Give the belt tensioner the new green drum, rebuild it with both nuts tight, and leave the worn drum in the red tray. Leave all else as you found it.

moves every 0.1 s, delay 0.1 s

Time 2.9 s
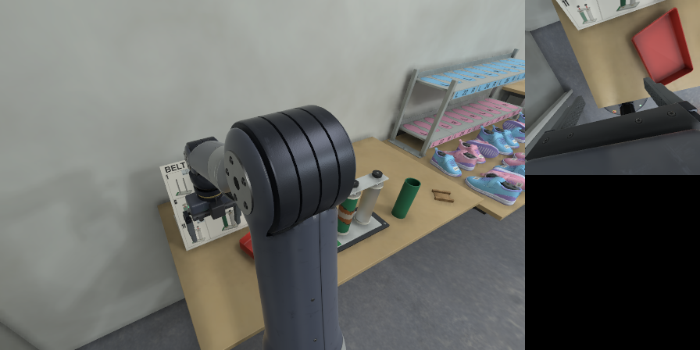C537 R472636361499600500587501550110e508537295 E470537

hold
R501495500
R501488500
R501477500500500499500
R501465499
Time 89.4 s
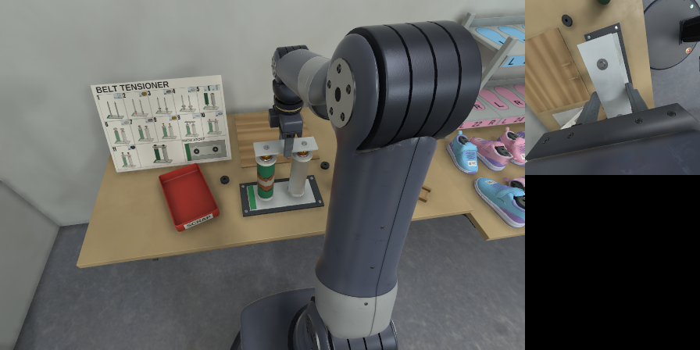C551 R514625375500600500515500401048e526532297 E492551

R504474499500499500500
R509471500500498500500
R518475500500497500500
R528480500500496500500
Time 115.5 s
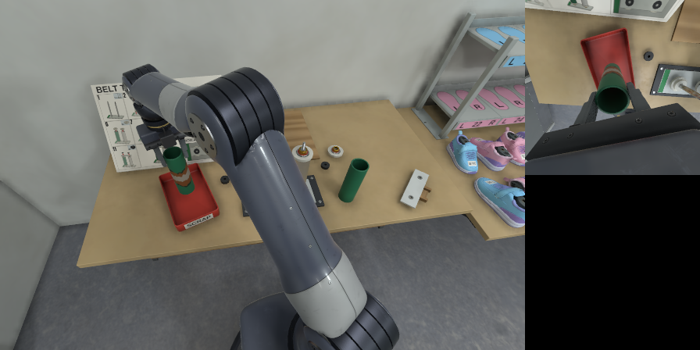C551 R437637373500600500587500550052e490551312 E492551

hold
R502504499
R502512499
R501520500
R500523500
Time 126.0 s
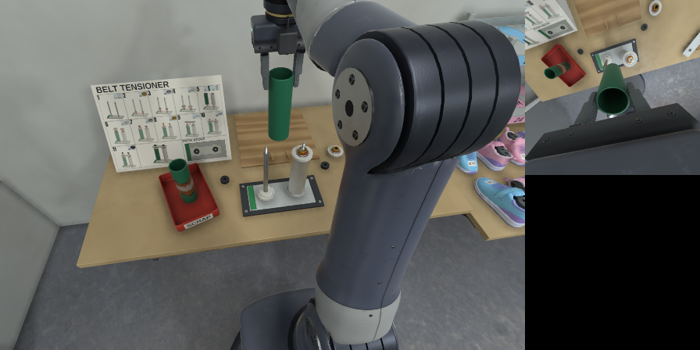C551 R504581374501600500599500515052e525530292 E492551

R490516499
R498509499
hold
hold
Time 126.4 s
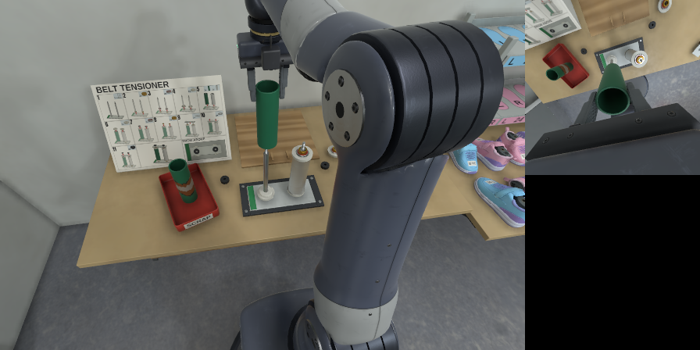C551 R501586374500600500599500515052e524530292 E492551

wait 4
R502499499
hold
hold
R501498499
hold
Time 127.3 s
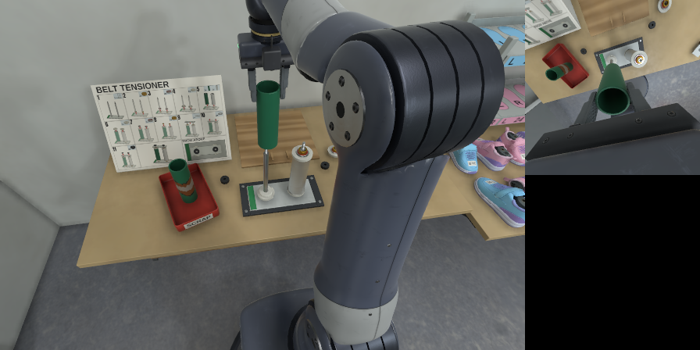C551 R501586374500600500599500515052e524530292 E492551

R501499499
R501506499
R500516499
R500530499
R501541500
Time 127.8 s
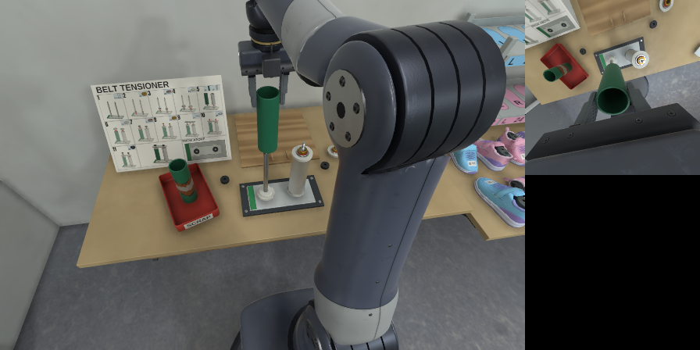C551 R501594374500600500599500515052e524530292 E492551

R501547500
R501549499
R500548499
R500547499
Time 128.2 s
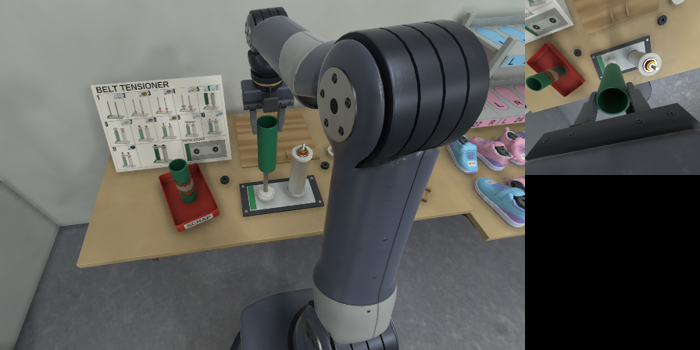C551 R501615374500600500599500514052e523531295 E492551

R501547500
R501545500
R501534499
R500521499
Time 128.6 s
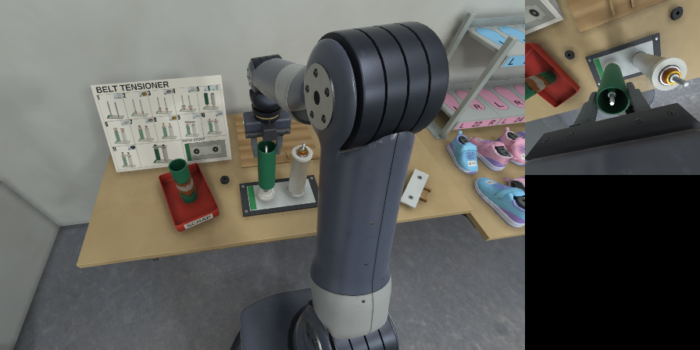C551 R501635374500600500599500514052e521534302 E492551

R500509499
hold
hold
hold
hold
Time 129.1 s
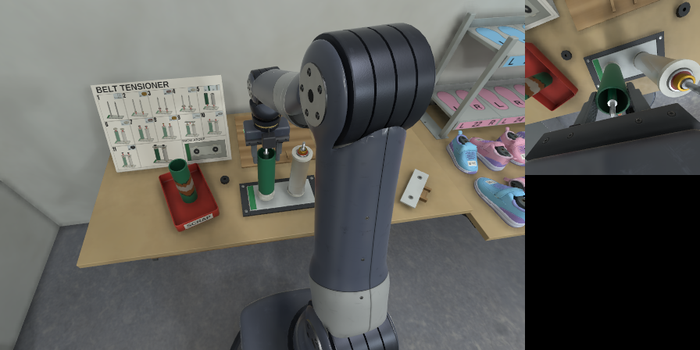C551 R501637374500600500599500514052e521535303 E492551

hold
R500499499
R499501499
R499503499
R500503499
R501503499
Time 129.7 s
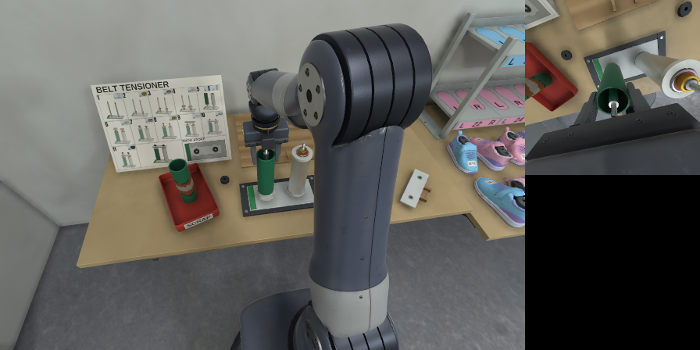C551 R501639374500600500599500514052e521535304 E492551

R501503499
R501504499
R501504499
R501503499
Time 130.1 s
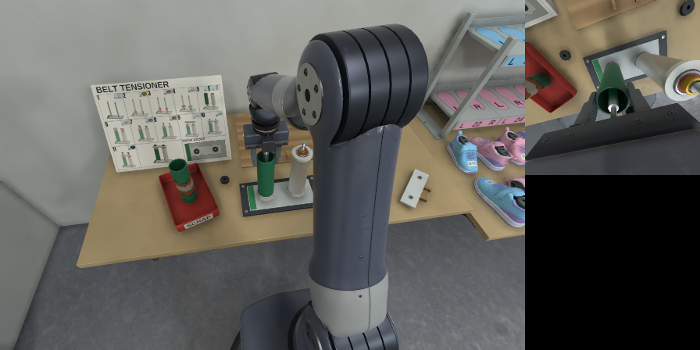C551 R501641373500600500599500514052e520536305 E492551

R500503500
R500503500
R501503499
R501502499
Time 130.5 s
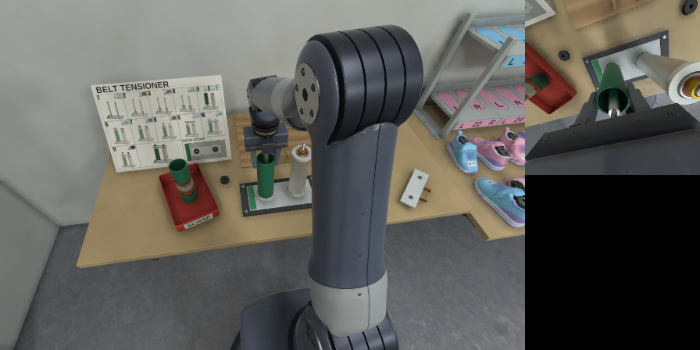C551 R501643374500600500599500514052e520536305 E492551

hold
hold
R501499500
hold
hold
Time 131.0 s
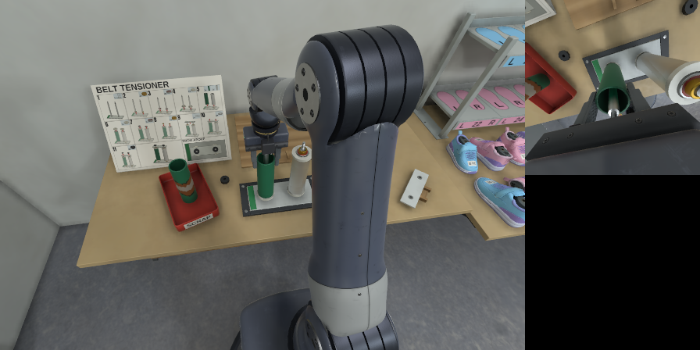C551 R501643374500600500599500514052e520536306 E492551

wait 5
R501499499500500500516
hold
hold
hold
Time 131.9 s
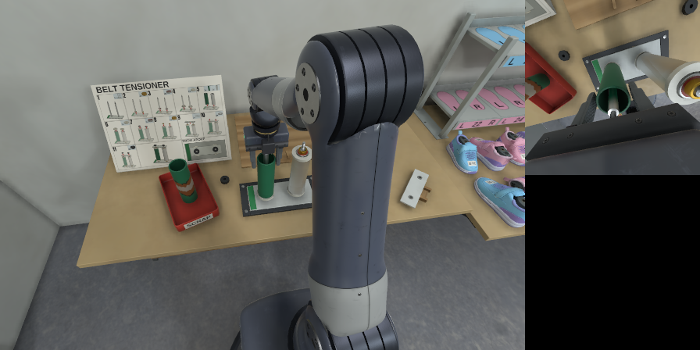C551 R501642374500600499599500514068e520536305 E492551

R500500500
hold
hold
R501498499
R501494499
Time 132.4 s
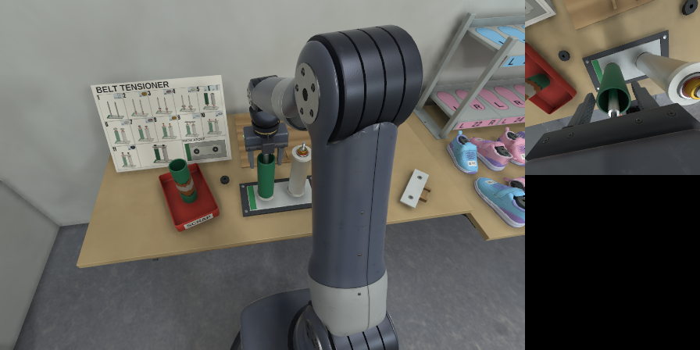C551 R501643374500600499599500514068e520536306 E492551

R501488498
R501476498
R500465499
R500458499
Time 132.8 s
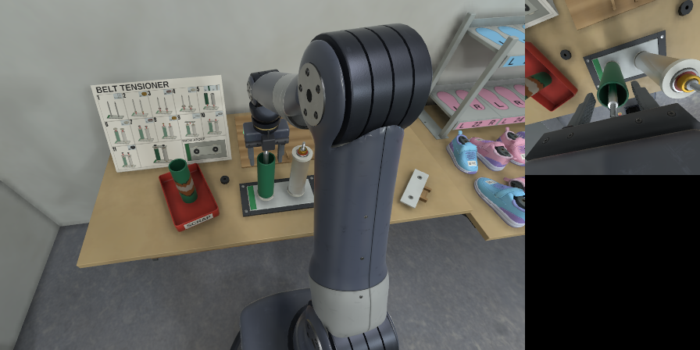C551 R501635373500600500599500514068e522534301 E492551

R502458500501500500505
R508463504500501500500
R515470510500502500500
R527482519500503500500
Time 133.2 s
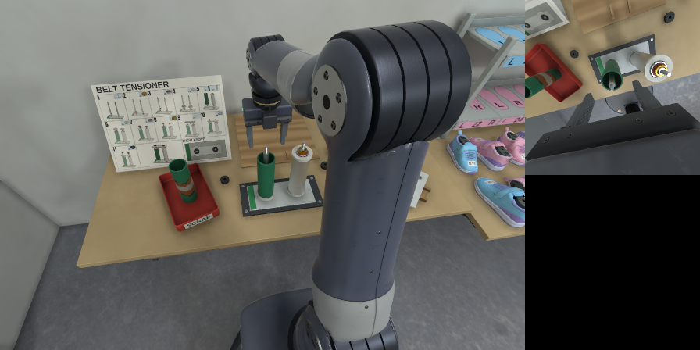C551 R505616374500600500599500514073e526530296 E492551

R537493527500504500500
R542505531499505500500
R542512530500505500500
R542517530500505500500
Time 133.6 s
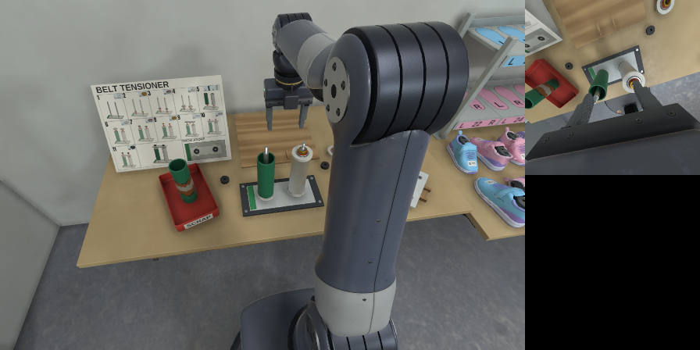C551 R518617386500600500600500507073e528536306 E492551

R540519529501505500500
R539523528501506499500
R538525527500506499500
R536526527500506500500
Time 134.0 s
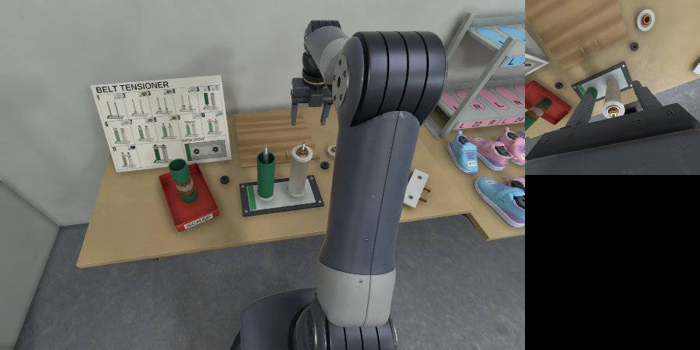C551 R536626399500600500600500499073e534544319 E492551

R536528526501506500500
R534530524501506500500
R533532524500505500500
R532535524500505499500
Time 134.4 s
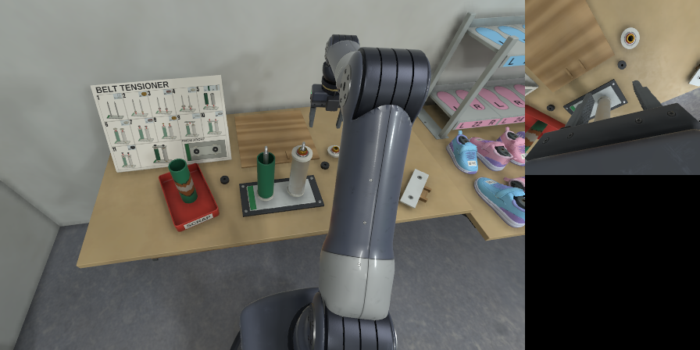C551 R551639410499600500599501490073e541555332 E492551

R530537522501506499500
R528539520501506500500
R525541518501505500500
R520544514501504500500
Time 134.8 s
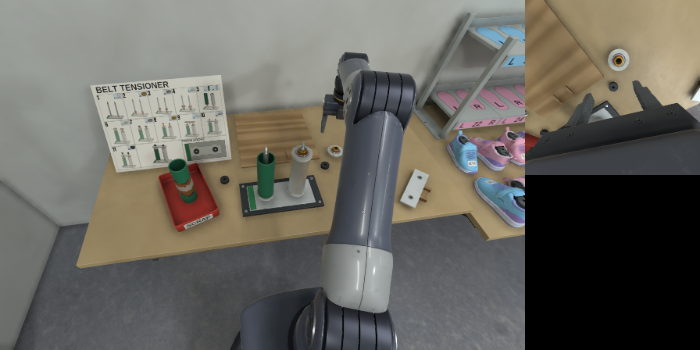C550 R565653425500600499599500486073e552568347 E492551

R515542510501503500500
R508533506500502499500
R503521502500501499500
R500509500501501500500
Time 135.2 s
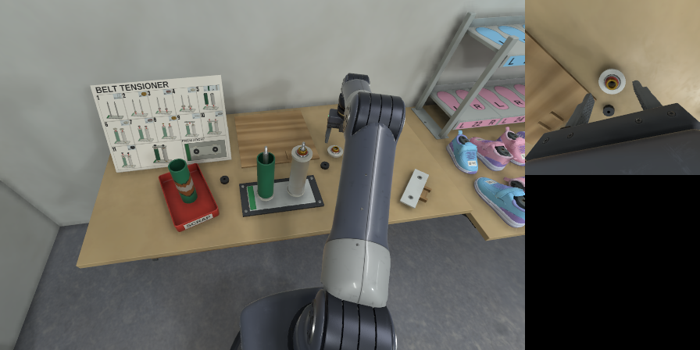C550 R570669429500600499598500482073e555579352 E492551

hold
R500499499
hold
hold
hold
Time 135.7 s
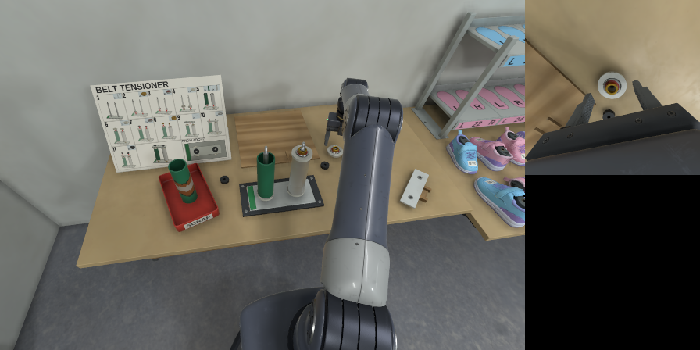C550 R570671429500600500598500481073e555579352 E492551

hold
hold
R499499499
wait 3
R499507499
R499516499
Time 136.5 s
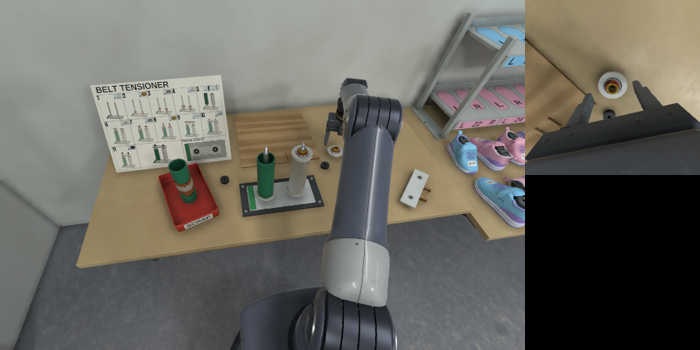C550 R570672429500600500598500481073e555579352 E492551

R499521499
R500518499
R500511499
hold
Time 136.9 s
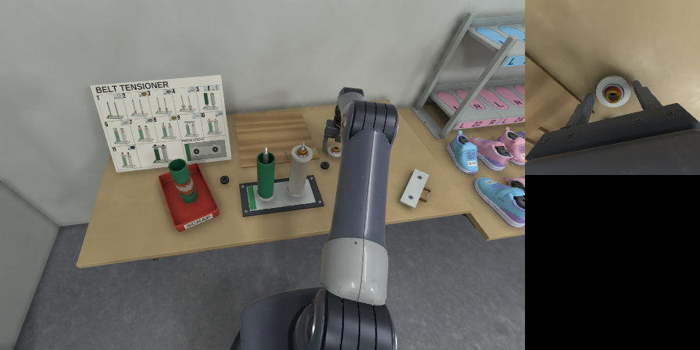C550 R570680429500600500598500481073e555583353 E492551

hold
R500499500500500500474
hold
R500499499
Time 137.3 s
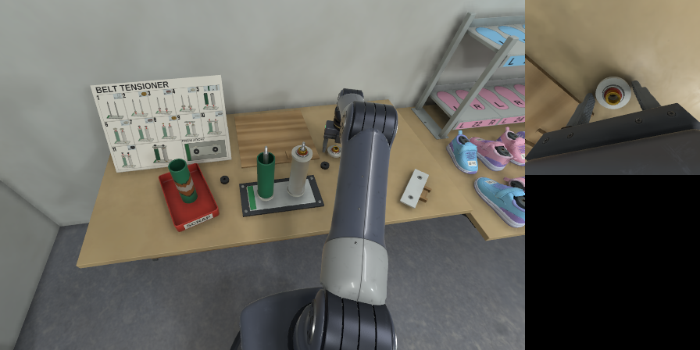C550 R570680429500600500598500481062e555584353 E492551

hold
hold
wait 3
R500497499
R500495499
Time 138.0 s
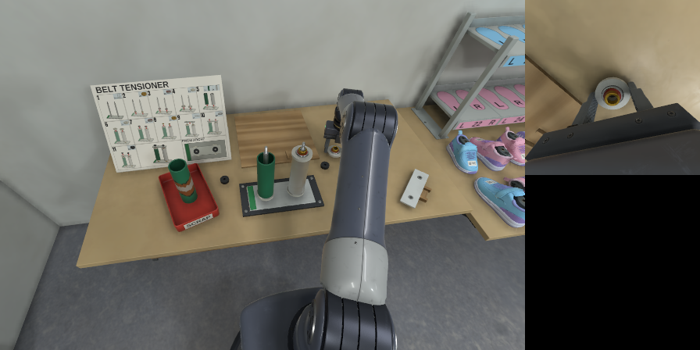C550 R570680429500600500598500481057e555583353 E492551

R500491499
R500487499
R500479499500499500500
R499471498500498500500
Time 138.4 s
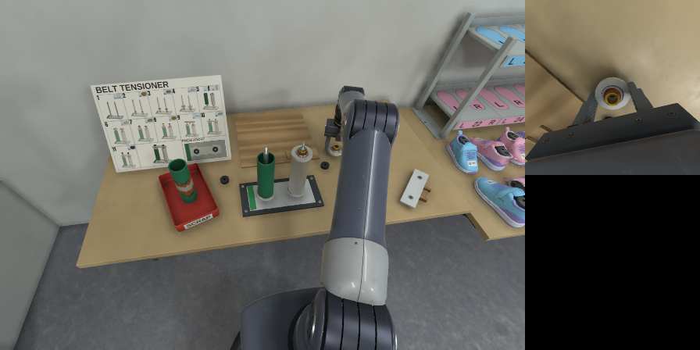C550 R570676428500600500598500481057e555580352 E492551

R497464497500498500500
R494459495500498500500
R491458492500497500500
R489457490500496500500
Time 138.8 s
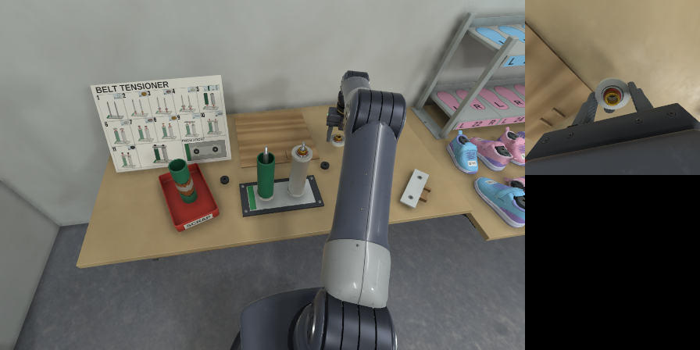C550 R568660427500600500599500484057e553570348 E492551

R486458489500496500500
R484459487500496500500
R481462485499496500500
R479464483499496500500
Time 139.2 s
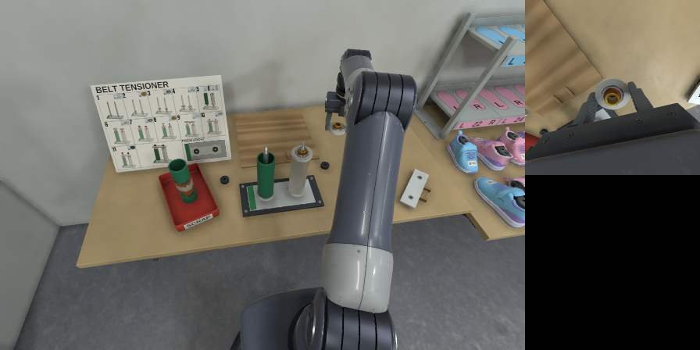C550 R562642422500600501600500491057e549558340 E492551

R477466482500495500500
R476468480500495500500
R473470478500496500500
R472472477500496500500
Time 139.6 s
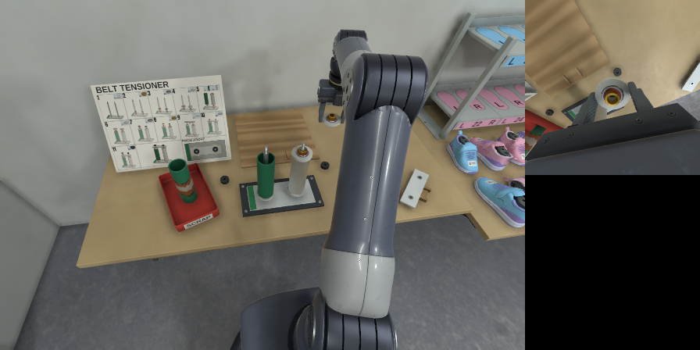C550 R552628414500600500600500498057e543547330 E492551

R471474477500495501500
R470476476500495501500
R469479475499496500500
R467481474499496500500
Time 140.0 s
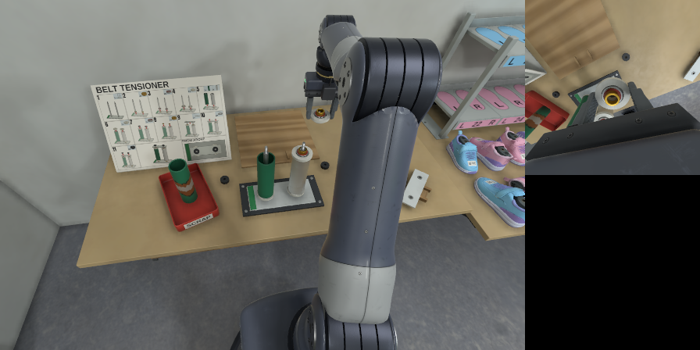C551 R538621400500600500600500500057e533541316 E492551

R468484475500495500500
R468486475500495500500
R466488473500496500500
R466492473500497501500
